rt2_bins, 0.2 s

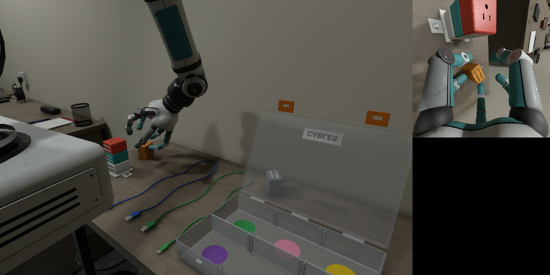R 541 268 842, -16 70 -69, 88 42 22, 65, tips 0 -41 147, 39 -13 146, 24 33 147, -24 33 147, -39 -12 146. Base. Camera 14 -338 1120, 77 54 -35, 56 -83 -4

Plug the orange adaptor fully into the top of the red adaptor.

0 137 132 126 128 128 131 150 128 128 128 128 128 128 128 128 128 128 128 128 128 128 128 128 128 128
